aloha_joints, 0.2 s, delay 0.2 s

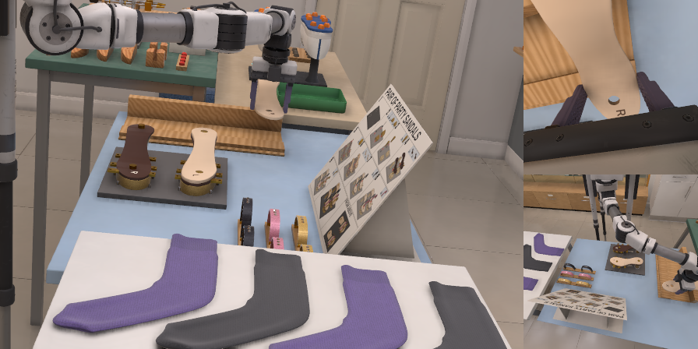R joints -19 89 -94 54 -87 86 -17, 707 486 107, -1 0 -100, 100 -1 -1, 74. Torso joints 599. Base. Camera 543 -1630 687, 7 94 -34, 99 -4 12
[-0.337, 1.561, -1.646, 0.934, -1.526, 1.504, -0.294, 0.67, 0.599, 0.000, 0.000, 0.000]

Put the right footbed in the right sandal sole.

[-0.328, 1.567, -1.645, 0.955, -1.527, 1.504, -0.282, 0.59, 0.599, -0.016, -0.007, 0.000]
